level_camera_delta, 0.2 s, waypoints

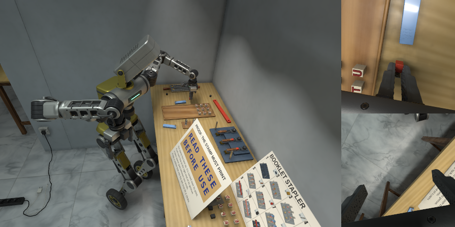R -190 682 610, 0 100 0, 54 0 84, 110. L 199 955 1412, 0 100 0, -14 0 99, 12. Base. Camera 1009, 2 63 78, 100 -4 0

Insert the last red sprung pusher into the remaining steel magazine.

L510480484500500500496 B500500500
